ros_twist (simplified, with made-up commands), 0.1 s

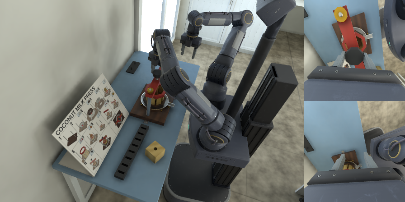R 257 -283 269, -1 0 -100, -95 31 1, 59. L 403 -79 251, 0 0 -100, -87 50 0, 55. Base. Camera 303 865 1005, 9 -69 -72, -98 -19 7

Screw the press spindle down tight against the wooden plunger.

right_twist: {linear: {x: 0.000, y: 0.000, z: 0.000}, angular: {x: 0.00, y: 0.00, z: 0.00}}
right_gripper: {position: 0.059}
left_twist: {linear: {x: 0.000, y: 0.000, z: 0.000}, angular: {x: 0.02, y: -0.01, z: -2.07}}
left_gripper: {position: 0.045}
cmd_vel: {linear: {x: 0.000, y: 0.000}, angular: {z: 0.00}}
